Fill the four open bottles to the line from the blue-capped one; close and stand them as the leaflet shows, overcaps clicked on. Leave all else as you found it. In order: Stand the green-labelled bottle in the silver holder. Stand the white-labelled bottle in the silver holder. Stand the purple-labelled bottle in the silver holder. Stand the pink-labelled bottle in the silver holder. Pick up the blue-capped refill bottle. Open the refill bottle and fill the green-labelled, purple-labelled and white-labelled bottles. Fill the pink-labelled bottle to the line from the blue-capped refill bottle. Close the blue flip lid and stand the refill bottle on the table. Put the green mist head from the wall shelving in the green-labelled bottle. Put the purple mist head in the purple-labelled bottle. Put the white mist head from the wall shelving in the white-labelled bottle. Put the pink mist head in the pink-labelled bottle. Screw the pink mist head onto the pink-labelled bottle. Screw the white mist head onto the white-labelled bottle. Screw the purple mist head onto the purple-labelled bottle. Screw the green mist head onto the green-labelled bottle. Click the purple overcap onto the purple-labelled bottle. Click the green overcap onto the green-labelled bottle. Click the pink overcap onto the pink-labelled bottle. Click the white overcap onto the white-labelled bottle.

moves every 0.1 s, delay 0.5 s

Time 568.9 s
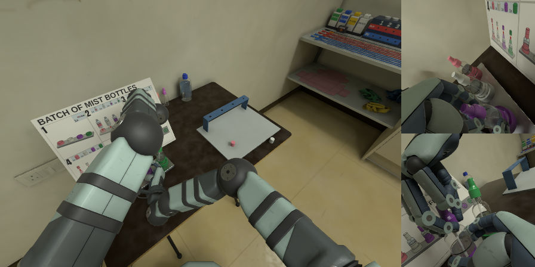C548 R443649341421524557558500581025t513520605i520557605m505558605r492537546e519592299 L444638339500600499564501577011t513473604i521447605m505454605r492463547e468561303 E500548

hold
hold
hold
hold
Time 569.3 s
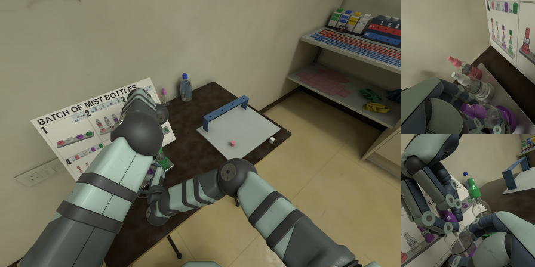C548 R443649341421524557558500581025t513520605i520557605m506558605r492537546e519592299 L444638339500600499564501577011t513473604i521447605m505454605r492463547e468561303 E500548

hold
hold
hold
hold
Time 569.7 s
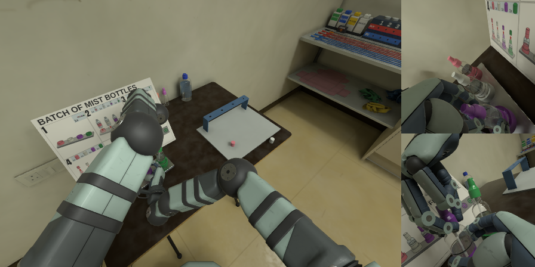C548 R443649341421524557558500581025t513520605i520557605m506558605r492537546e519592299 L444638339500600499564501577011t513473604i521447605m505454605r492463547e468561303 E500548

hold
hold
Lt501477491i496519493m500507497
hold
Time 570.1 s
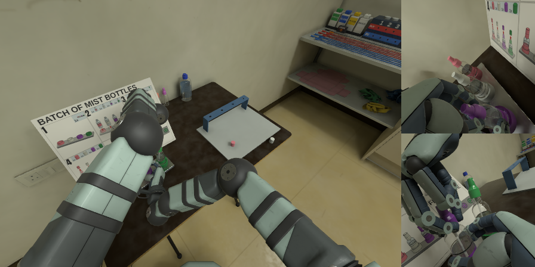C548 R443649341421524557558500581025t513520605i520557605m506558605r492537546e519592299 L444638339500600499564501577011t513473604i521447605m505454605r492463547e468561303 E500548

hold
hold
hold
hold
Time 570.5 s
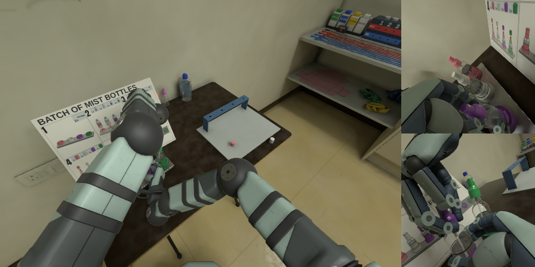C548 R443649341421524557558500581025t513520605i520557605m506558605r492537546e519592299 L444638339500600499564501577011t513473604i521447605m505454605r492463547e468561303 E500548

hold
hold
hold
hold
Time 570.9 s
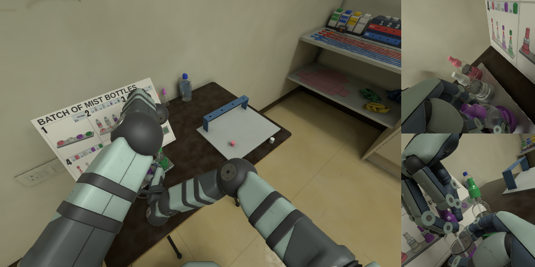C548 R443650341421524557558500581025t513520605i520557605m506558605r492537546e519592299 L444638339500600499564501577011t513474604i522447606m505454606r492463547e468560303 E500548

hold
hold
hold
R501499499500500500500 L501499498500500500500t501476490i495519491m500506497
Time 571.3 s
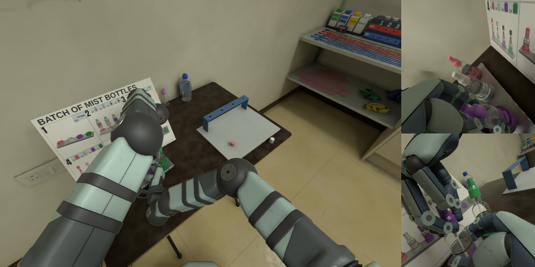C548 R443650341421524557558500581025t513520605i520557605m506558605r492537546e519592299 L444638339500600499564501577011t513474604i522447606m505454606r492463547e468560303 E500548

hold
hold
hold
R501499499500500500500 L501499498500500500500t500476490i500519493
